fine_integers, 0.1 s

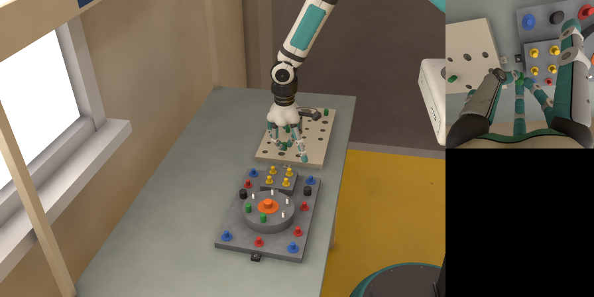R 538 -33 130, 0 -1 -100, 93 36 0, 11, tips 0 -13 147, 97 -32 141, 8 11 147, -8 12 147, -94 -31 142. Base. Camera 438 1168 942, 20 -80 -56, -98 -19 -8
53798,-3301,12961,17709,25875,-76,1108,0,-1264,14716,9744,-3185,14148,782,1100,14683,-847,1175,14743,-9440,-3055,14241,0,0,0

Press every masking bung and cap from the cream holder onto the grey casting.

53460,2279,12966,17716,25920,14,0,0,-606,14389,9941,-3174,14001,494,707,14384,-520,643,14417,-9403,-3038,14267,-1,-3,1
